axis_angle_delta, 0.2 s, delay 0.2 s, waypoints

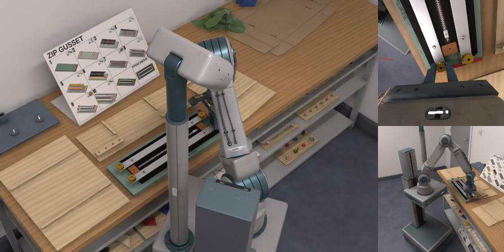R 436 205 48, 1 0 -100, 67 74 1, 25. Base. Camera -816 -141 1379, 65 23 -72, 34 -94 0

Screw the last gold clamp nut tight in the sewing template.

position: -0.1 0.2 -0.1; rotation: 0.01 0.01 -1.00 54.3; gripper: 1.5
base: 0.0 0.0 0.0
